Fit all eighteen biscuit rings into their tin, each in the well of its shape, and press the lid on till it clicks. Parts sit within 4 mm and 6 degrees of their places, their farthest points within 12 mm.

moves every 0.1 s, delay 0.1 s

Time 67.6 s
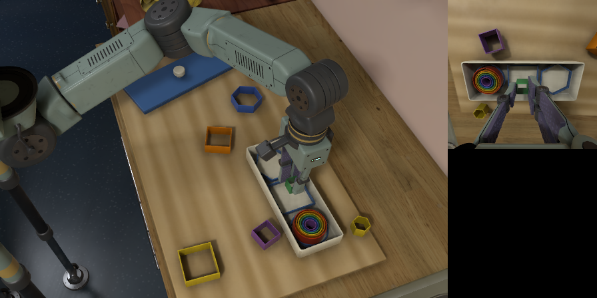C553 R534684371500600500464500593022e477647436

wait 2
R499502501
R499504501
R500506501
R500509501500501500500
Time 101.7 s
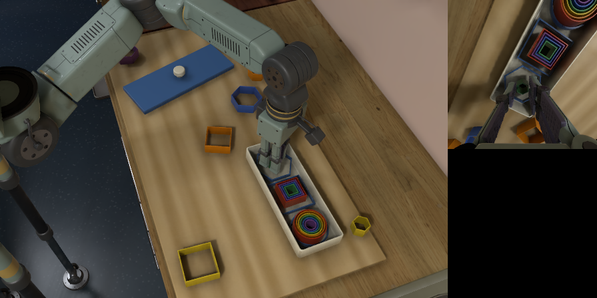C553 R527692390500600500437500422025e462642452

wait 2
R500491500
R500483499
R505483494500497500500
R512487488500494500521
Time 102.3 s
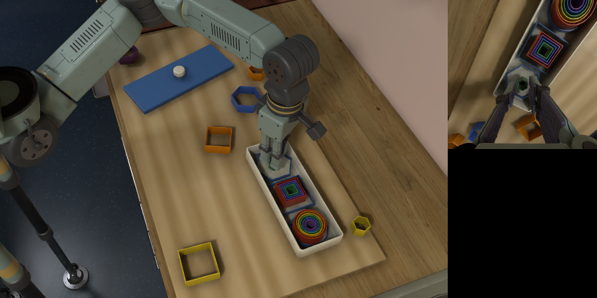C553 R528686389500600500438500421025e463640450

R522492479500493500500
R529495472500493500500
R534498468500492500500
R533500469500492499500
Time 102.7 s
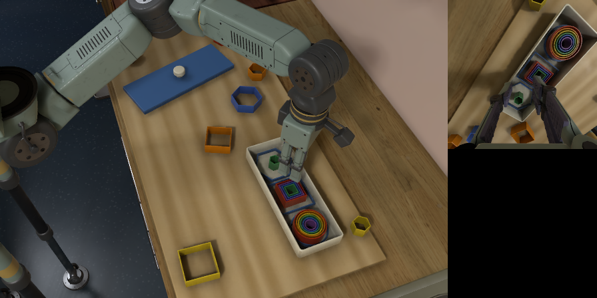C553 R538684380499600500446500416043e470639441

R534500469500492499500
R534500468500492499500
R533501468500492499500
R533501469500492499500
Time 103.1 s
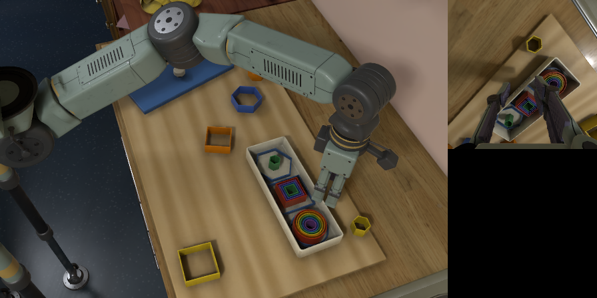C553 R552684366499600500457500410046e480640421

R529502473500492499500
R525504477500492499500
R517505484500494499500
R509506492501497499500
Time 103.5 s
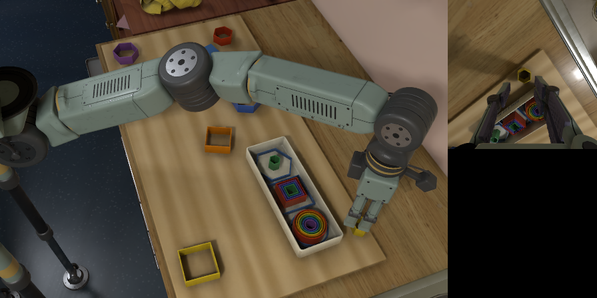C553 R564685355499600499468499405046e487645399

R504505498
R501505499500499499500
hold
hold
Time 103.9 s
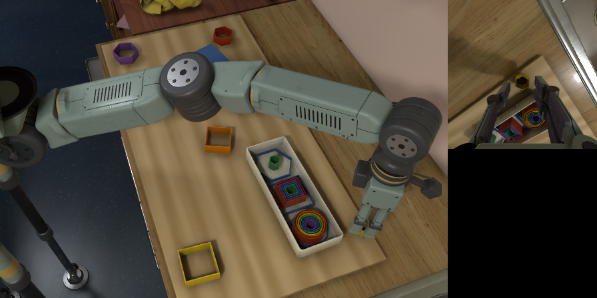C553 R565687354500600500470500405046e487646394

hold
R501505500
R501510501500499500500
R501513501
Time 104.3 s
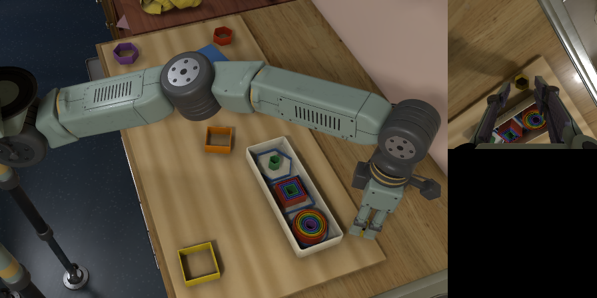C553 R565688354500600500470500405046e487647395

R500512500500500500494
R500509500
R500505500
hold
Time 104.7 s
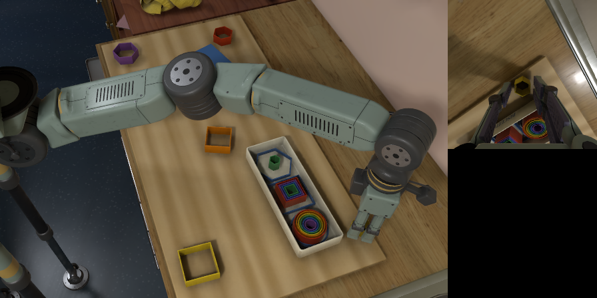C553 R565693354500600500471500404040e488649397

hold
R500500500500500500486
hold
hold
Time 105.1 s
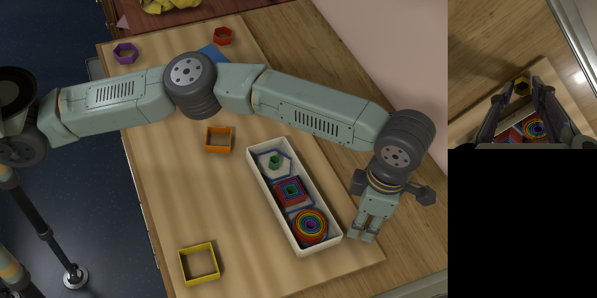C553 R565693354500600500471500404033e488649397

hold
hold
hold
R500490500
R499479501
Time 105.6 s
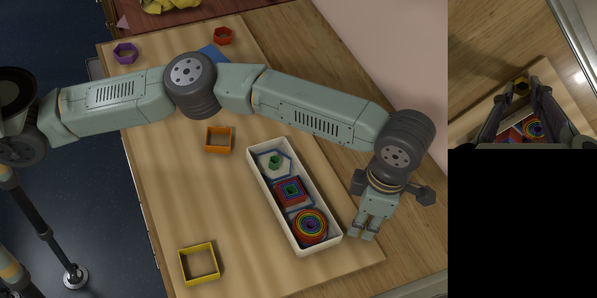C553 R565693354500600500471500404030e488649397

R494472504500503500500
R489474510500505500500
R479482521500507500500
R469491530500508500500
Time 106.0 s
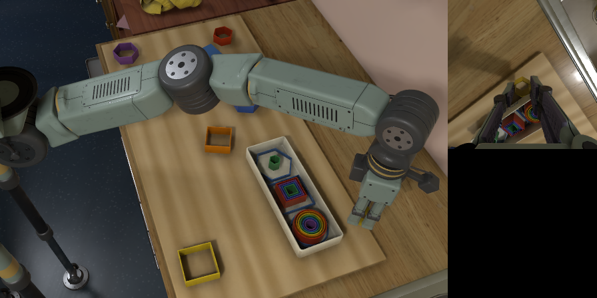C553 R563683356500600500467500406030e486644398

R465497533499508501500
R464500534499508501500
R465501533500508502500
R465501533500509502500
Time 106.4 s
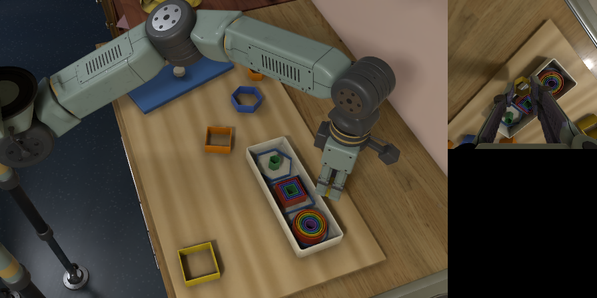C553 R549681370501600500456500410030e478638424

R465501533500509501500
R466501532500508501500
R472502526500508501500
R478505521500508501500
